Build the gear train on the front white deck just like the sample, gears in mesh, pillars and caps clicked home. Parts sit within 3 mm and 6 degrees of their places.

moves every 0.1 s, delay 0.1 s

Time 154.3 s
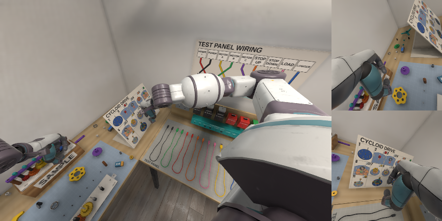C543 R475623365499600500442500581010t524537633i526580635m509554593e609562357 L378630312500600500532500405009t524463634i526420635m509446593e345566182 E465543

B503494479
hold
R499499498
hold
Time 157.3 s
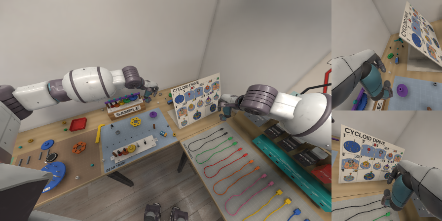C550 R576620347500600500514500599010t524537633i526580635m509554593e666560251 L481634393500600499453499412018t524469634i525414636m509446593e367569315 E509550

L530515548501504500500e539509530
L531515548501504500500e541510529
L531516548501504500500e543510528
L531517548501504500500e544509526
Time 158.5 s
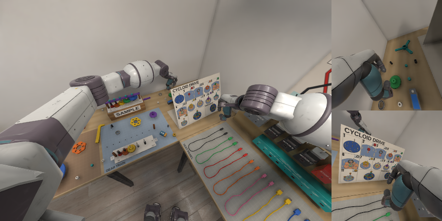C550 R576620347500600500514500599010t524537633i526580635m509554593e666560251 L515656447500600499440499420018t524469634i525414636m509446593e425579343 E509550

L504531508e519515498
L501526503502500500500e511512497
L499516501
L499509500
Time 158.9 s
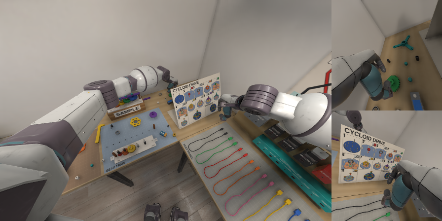C550 R576620347500600500514500599010t524537633i526580635m509554593e666560251 L516666449499600500440499420018t524469634i525414636m509446593e432584342 E509550

L500503500
hold
hold
hold
hold
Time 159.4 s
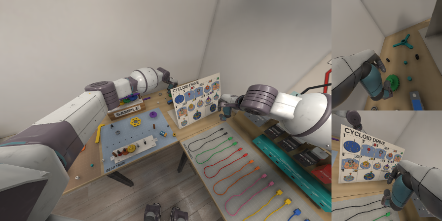C550 R576620347500600500514500599010t524537633i526580635m509554593e666560251 L516667449500600500440500420018t524469634i525414636m509446593e432584342 E509550

hold
hold
L499500499
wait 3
L500502501500499500500
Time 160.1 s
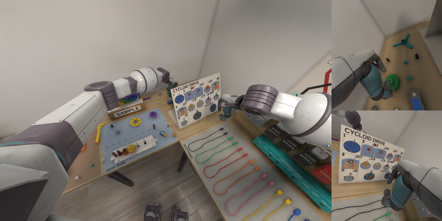C550 R576620347500600500514500599010t524537633i526580635m509554593e666560251 L516667449500600500440500420018t524469634i525414636m509446593e431585342 E509550

L500505501500498500500
L499510500500495499500
L498515499500493499500
L498518500500493500500
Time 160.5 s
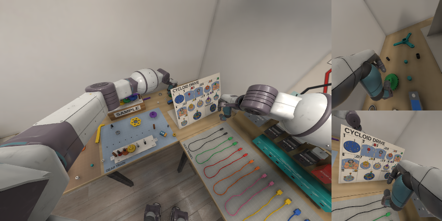C550 R576620347500600500514500599010t524537633i526580635m509554593e666560251 L515671449500600500445500417018t524469634i525414636m509446593e432586342 E509550

L499517500500495500500
L500514500
L499511500
L500506500
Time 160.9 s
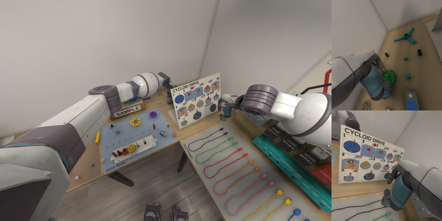C550 R576620347500600500514500599010t524537633i526580635m509554593e666560251 L515676449501600500449500414018t524469634i525415635m509446593e434589341 E509550

hold
hold
Li500499501
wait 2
L500503500i500502501
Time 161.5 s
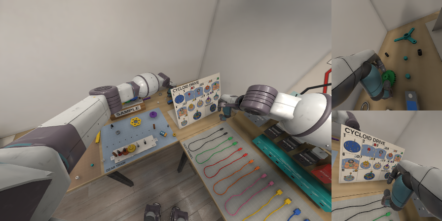C550 R576620347500600500514500599010t524537633i526580635m509554593e666560251 L515676450501600500449501414018t524469633i525415634m509446593e434589341 E509550

L500501500i500504501
L500500500
Li500504501
Li500504501
Li500504501
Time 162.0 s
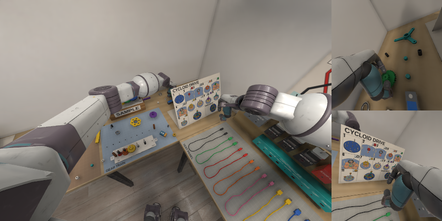C550 R576620347500600500514500599010t524537633i526580635m509554593e666560251 L515676449501600500449500414016t524470634i526420635m509446593e434589341 E509550

L500501499i500505500
Li501505500
Li501505500
Li501505500
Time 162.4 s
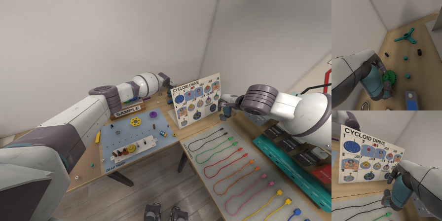C550 R576620347500600500514500599010t524537633i526580635m509554593e666560251 L515676449500600500449500414013t524470634i527425635m509446593e434589341 E509550

Lt500497499i500501499
Lt500495498i500502498m500500497
Lt500492498i500504498m500501496
Lt500496499i500503499
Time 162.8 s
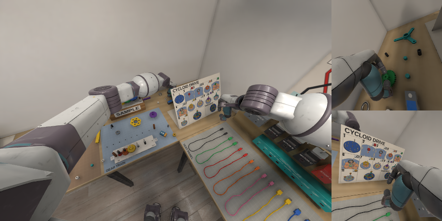C550 R576620347500600500514500599010t524537633i526580635m509554593e666560251 L515676449500600500449500414011t524467633i527425635m509446590e434589341 E509550

Lt500499499i500503499m500500496
Li501504498m500500496
L500501500t500498498i501505498m500500496
L500496500t500499499i501503499m500500496
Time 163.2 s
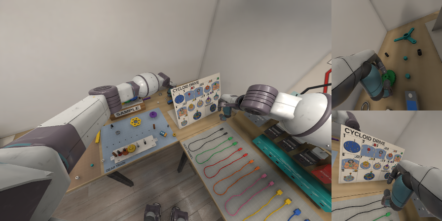C550 R576620347500600500514500599010t524537633i526580635m509554593e666560251 L515676449500600500449500414011t525467633i527425635m509446585e434589341 E509550

L500489500
L500473501i500503499m500499498e489485504
L500461500e485479505
L500459500
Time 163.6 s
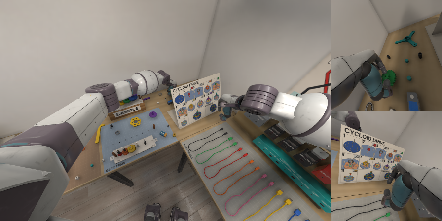C550 R576620347500600500514500599010t524537633i526580635m509554593e666560250 L515666449500600500449500414011t525467633i526424635m509445582e430584342 E509550

L500470499t499500500
L499485500
Lm500500501
Lt500499499
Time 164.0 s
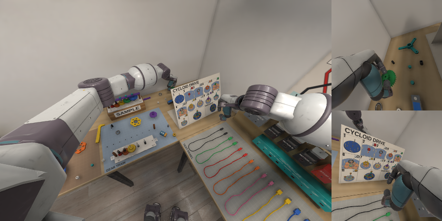C550 R576620347500600500514500599010t524537633i526580635m509554593e666560251 L515658449500600500449500414012t524468634i527425635m509445582e427581343 E509550

hold
hold
L500497499
L500495498
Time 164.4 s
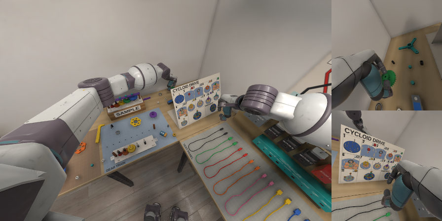C550 R576620347500600500514500599010t524537633i526580635m509554593e666560251 L515658449500600500449500414012t524467633i527425635m509445583e427581343 E509550

L497491495500499500500
L493487489500498500500
L487483479500497500500
L482483469500495500500e458491491
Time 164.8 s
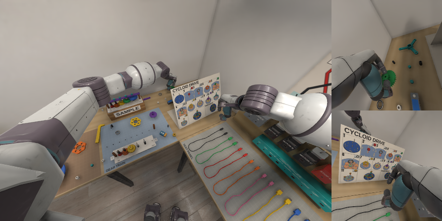C550 R576620347500600500514500599010t524537633i526580635m509554593e666560250 L512653444500600500451500413012t524467633i527425635m509445583e419579342 E509550

L475486460500493500500t501498499i501504498m500500499e450493487
L472489454499493500500m500499498e448495483
L470493451499492500500t500497499i501505498m500499497e449498479
L471492450499492500500m500499497e453498478
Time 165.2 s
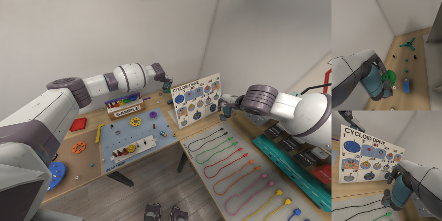C550 R576620347500600500514500599010t524537633i526580635m509554593e666560250 L502648427500600501460501408011t525467633i527425635m509444581e398577335 E509550

L471492449499492500500t500497499e456498477
L472494449498492500500i501506497e460498477
L476493449499492500500m500500499e465498478
L482493447499492501500e471498479
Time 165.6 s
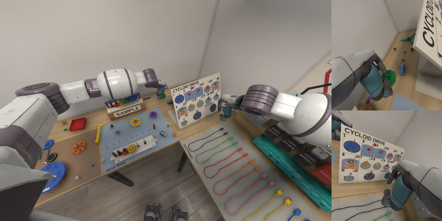C550 R576620347500600500514500599010t524537633i526580635m509554593e666560251 L491645406501600501471502404011t525466634i527425635m509444579e381576325 E509550

L490494445499492501500e478500483
L497492444498492501500e484501487
L502494442498492501500e490504491
L505493442499492501500e495505494
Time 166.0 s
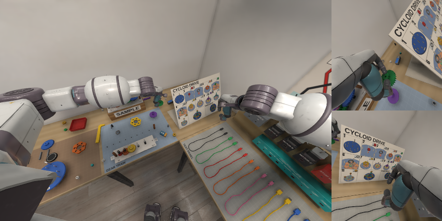C550 R576620347500600500514500599010t524537633i526580635m509554593e666560251 L488642383501600501482501402011t525466634i527425635m509444579e373577319 E509550

L506493442499492501500e498506496
L507493442499492501500e502508498
L507493444499492501500e505509501
L507494447499493501500e508510503
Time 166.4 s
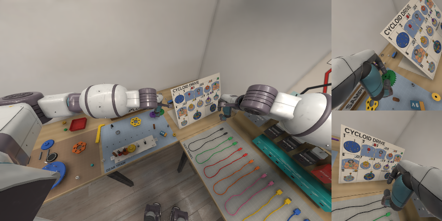C550 R577620347500600500514500599010t524537633i526580635m509554593e666560251 L491638361501600501493501400011t525466634i527425635m509444579e373580317 E509550

L505496456498494501500
L504496467499496501500
L503498480499497501500
L502500489
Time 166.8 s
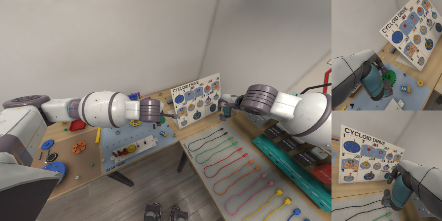C550 R576620347500600500514500599010t524537633i526580635m509554593e666560251 L492637346501600501500501400011t525466634i527425635m509444579e376584318 E509550

L501500496
Lt499500499i501504498
Lt498501499i500503498m500500501
Lm500501503
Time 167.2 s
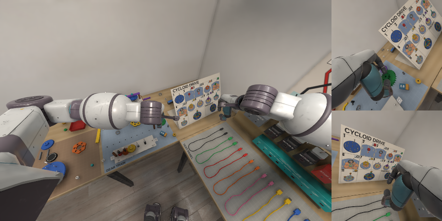C550 R576620347500600500514500599010t524537633i526580635m509554593e666560251 L492637345500600500500500400012t524467634i527425635m509444579e376584318 E509550

Lm500501504 B500500501
Lt500499500 B499500509
B497500523
B495499540
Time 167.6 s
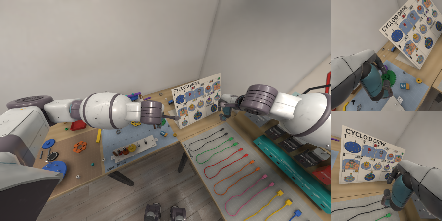C550 R576621347500600500514500599010t524537633i526580635m509554593e666560251 L492637345500600500500500400012t524468634i527425635m509445583e376584318 E509550

B494499554
B493498565
B492498572
B492498575
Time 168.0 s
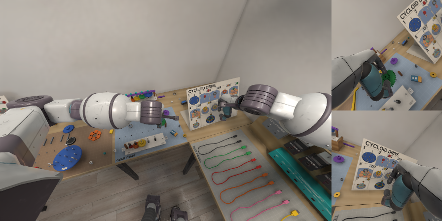C550 R576620347500600500514500599010t524537633i526580635m509554593e666560251 L492637345500600500500500400012t524468634i527425635m509445583e377584318 E509550

B492498572
B492498566
B493499556
B495499543
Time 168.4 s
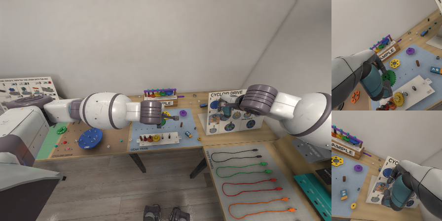C550 R576620347500600500514500599010t524537633i526580635m509554593e666560251 L492637345500600500500500400012t524468634i527425635m509445583e376584318 E509550

B498499526
hold
hold
hold
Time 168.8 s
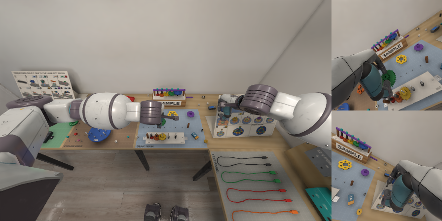C550 R576620347500600500514500599010t524537633i526580635m509554593e666560251 L492637345500600500500500400012t524468634i527425635m509445583e376584318 E509550

hold
hold
hold
hold
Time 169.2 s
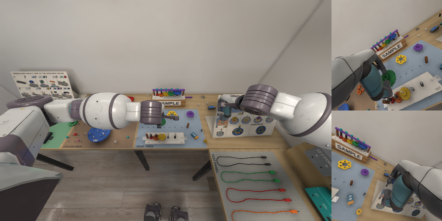C550 R577620347500600500514500599010t524537633i526580635m509554593e666560251 L492637345500600500500500400012t524468634i527425635m509445583e377584318 E509550

hold
L501501500
L502503498
L506507495
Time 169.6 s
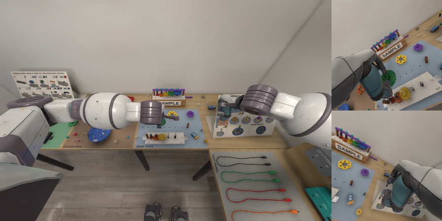C550 R576620347500600500514500599010t524537633i526580635m509554593e666560251 L493637345500600500500500400012t524468634i527425635m509445583e377584318 E509550

L511512493
L516518490
L520523488501501499500
L520526487e519520503
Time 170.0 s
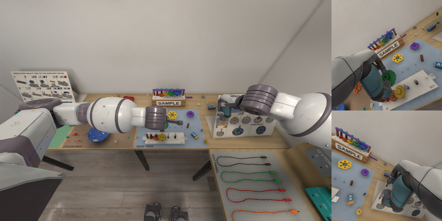C550 R576620347500600500514500599010t524537633i526580635m509554593e666560251 L499644341500600500500500400012t524468634i527425635m509445583e382591319 E509550

L518525487e518518503
L514520490e514514501
L509515494e509510499
L504509497
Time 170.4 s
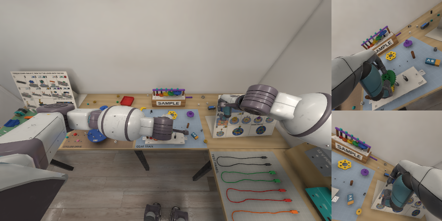C550 R576620347500600500514500599010t524537633i526580635m509554593e666560251 L505652337501600501499501400012t524468634i527425635m509445583e389597320 E509550

L501506498
hold
hold
hold
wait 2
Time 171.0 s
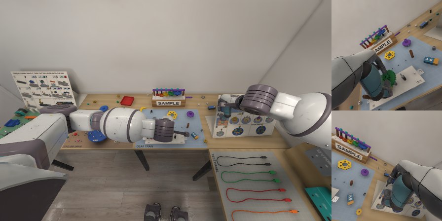C550 R576621347500600500514500599010t524537633i526580635m509554593e666560251 L505654337501600501499501400012t524468634i527425635m509445583e389597320 E509550

L501500500
hold
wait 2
L499504502499500501500t501499499i500502500m500500501
L499508504498500503500
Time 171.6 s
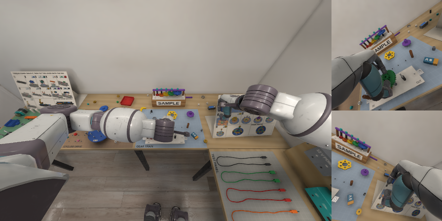C550 R576620347500600500514500599010t524537633i526580635m509554593e666560251 L505654337500600500499500400012t524468634i527425635m509445583e389598320 E509550

L499507503
L500503501499500501500
L500503500
L500505500
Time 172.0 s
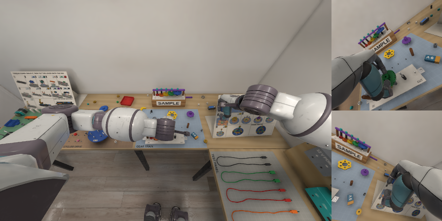C550 R576621347500600500514500599010t524537633i526580635m509554593e666560251 L505656338498600499499499400012t525468634i526425636m509445583e390598320 E509550

L500506500
L500505500
L500504500
hold
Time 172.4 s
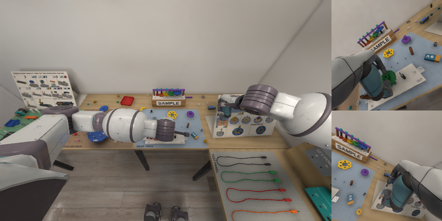C550 R576621347500600500514500599010t524537633i526580635m509554593e666560251 L505659338498600499499499400012t525468634i526425636m509445583e390599319 E509550

hold
hold
L500506500
L500512500
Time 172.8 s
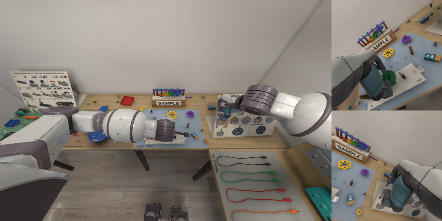C550 R576620347500600500514500599010t524537633i526580635m509554593e666560251 L505659338498600499499499400012t525468634i526425636m509445583e390599319 E509550

L500518500500502500500e499503498
L500519500500503500500
L500516500500504500500
L500511500500505500500
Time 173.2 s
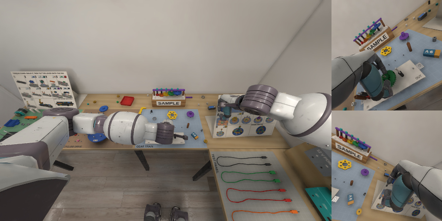C550 R576620347500600500514500599010t524537633i526580635m509554593e666560251 L505666337498600498496498400012t525468634i526425636m509445583e389601318 E509550

L500507500
L500506500
hold
hold
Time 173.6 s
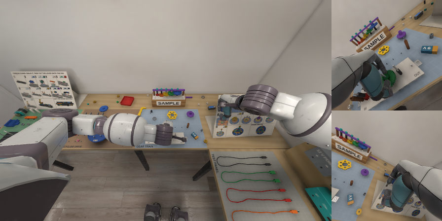C550 R576620347500600500514500599010t524537633i526580635m509554593e666560251 L505669338498600499493499400012t525468633i527425635m509445583e389601317 E509550

Lt500498499i501503498
Lt500499499
Li501502499
Lt499500500i500501500
L501499500t500501500i499500500
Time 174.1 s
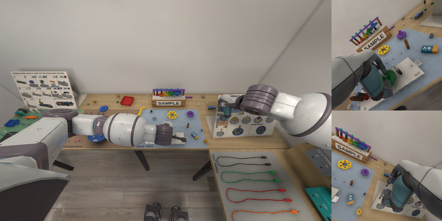C550 R576620347500600500514500599010t524537633i526580635m509554593e666560251 L505669338498600499493499400012t525467633i527425635m509445583e389601317 E509550

Li499499500
Lt501501500i500499500
Lt501502500i500499500
Lt500504500i499497500
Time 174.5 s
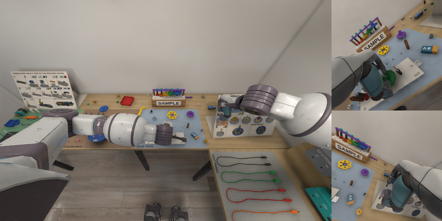C550 R576620347500600500514500599010t524537633i526580635m509554593e666560251 L505669338498600499493498400014t525469633i526423635m509445583e389601317 E509550

L500498500t500505500i499493500m500500503
L499494500t499503500i499492500m500501506
L499486501t499500500m500500507
L498477501t500498500m500500505e497488505
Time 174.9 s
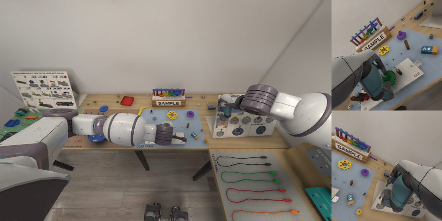C550 R576620347500600500514500599010t524537633i526580635m509554593e666560251 L505667338498600499493499400022t524474633i525416635m509446588e388600317 E509550

L494470503t500497500m500500503e493483506
L487468507t500497500m500500502e486479503
L476475512e475478496
L466482517e466476488
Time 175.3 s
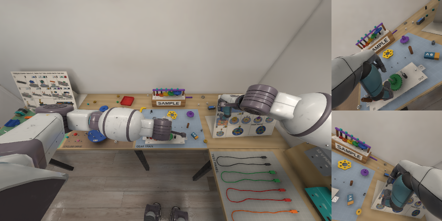C550 R576621347500600500514500599010t524537633i526580635m509554593e666560251 L501655340498600499493499400020t524471633i525415635m509446592e382593318 E509550

L457491521500499500500t500499500e459475480
L452496524e456474475
L449499525500499499500e456473472
L449500526e459474470
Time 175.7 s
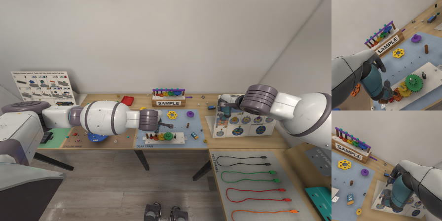C550 R577620347500600500514500599010t524537633i526580635m509554593e666560251 L484652348498600499494499400019t524469633i525415635m509446593e366582309 E509550

L449500526500499500500e463474470
L449499526500499500500e467475470
L449500525e470476470
L449501525500499499500e473478471
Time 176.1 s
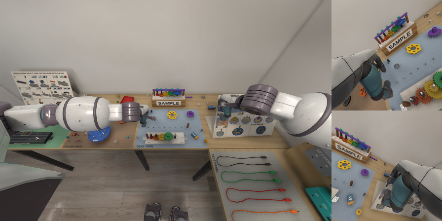C550 R576620347500600500514500599010t524537633i526580635m509554593e666560251 L463652359498600499495499400018t524469633i525415635m509446593e352572297 E509550

L449499526e476478472
L448501525e480481474
L449499526501499500500e482482476
L449500526501498500500e485484478
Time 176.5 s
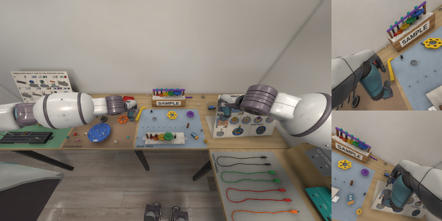C550 R576620347500600500514500599010t524537633i526580635m509554593e666560251 L442652369499600499495499400018t524469633i525415635m509446593e344564286 E509550

L449500526e487485480
L449499526
L449500525500499500500
L449500525
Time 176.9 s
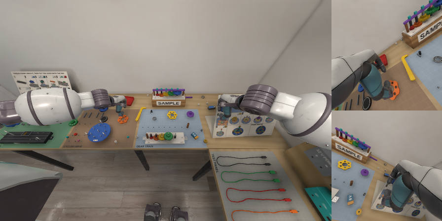C550 R576621347500600500514500599010t524537633i526580635m509554593e666560251 L421652380499600499497499400018t524469633i525415635m509446593e339559279 E509550

L448500525501499499500
L449500525501499499500
L449500525
L450500525500499500500
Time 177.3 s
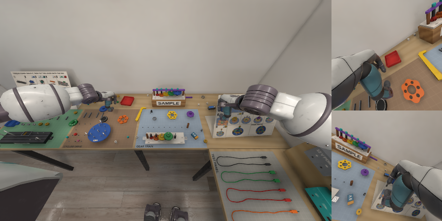C550 R576620347500600500514500599010t524537633i526580635m509554593e666560251 L400652390500600500498500400018t524469633i525415635m509446593e337556275 E509550

L450500525
L451501525501499500500e501496504
L456506522
L464512518501499500500
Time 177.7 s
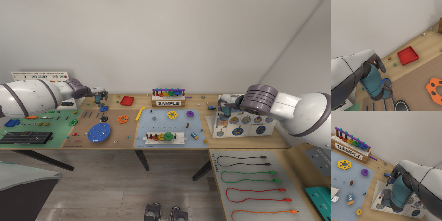C550 R576620347500600500514500599010t524537633i526580635m509554593e666560251 L380652400500600500499500400018t524469633i525415635m509446593e338555276 E509550

L475522512
L484528508
L492528504
L498524501
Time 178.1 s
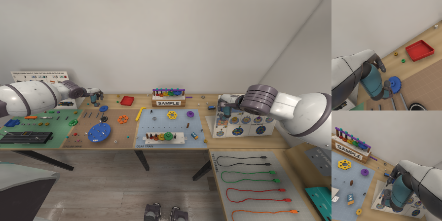C550 R576620347500600500514500599010t524537633i526580635m509554593e666560251 L370661405501600500500500400018t524469633i525415635m509446593e340559280 E509550

L500515500
L500508500
hold
hold
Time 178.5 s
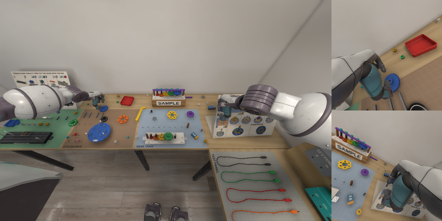C550 R576620347500600500514500599010t524537633i526580635m509554593e666560251 L370667405500600500500500400018t524469633i525415635m509446593e340561281 E509550

hold
L500503500
L500506499t500498499i500503499m500500499
L500514499t500499500i500501500m500500501
